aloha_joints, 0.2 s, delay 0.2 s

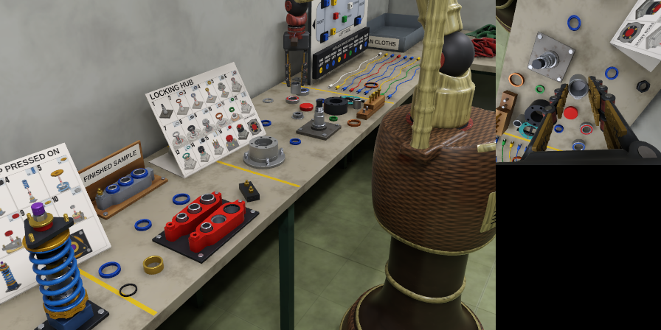R joints 3 23 25 87 1 45 44, 642 -23 192, 0 1 -100, 74 68 1, 38. Torso joints 258. Base. Camera -621 1229 799, 69 -54 -48, -64 -77 -5
[0.045, 0.406, 0.432, 1.511, 0.019, 0.788, 0.769, 0.29, 0.258, 0.000, 0.000, 0.000]

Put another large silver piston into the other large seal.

[-0.111, 0.343, 0.458, 1.585, 0.031, 0.751, 0.982, 0.22, 0.258, 0.000, 0.000, 0.000]
